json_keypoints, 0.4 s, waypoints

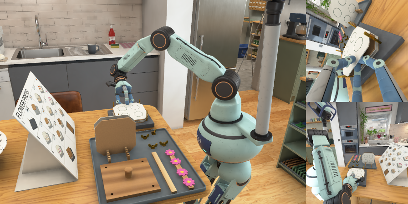R 424 -167 1006, 0 91 -40, 0 -40 -91, 5, tips 0 -12 146, 8 5 145, -8 5 145. Base. Camera 654 996 1545, -28 -87 -40, -96 29 2
{"arm": {"points": [424.6, -276.7, 1054.5, 424.0, -162.1, 1017.2, 424.1, -172.0, 994.8], "thumb": [0.0, -12.1, 145.8], "index": [7.7, 5.4, 145.5], "middle": [-7.6, 5.3, 145.5]}, "base": [0.0, 0.0, 0.000]}

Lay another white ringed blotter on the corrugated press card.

{"arm": {"points": [425.2, -288.5, 1055.0, 424.6, -170.5, 1025.1, 424.7, -187.2, 987.4], "thumb": [0.0, -17.1, 146.8], "index": [17.1, 8.8, 147.4], "middle": [-16.9, 9.7, 147.4]}, "base": [-0.2, -0.1, 0.000]}
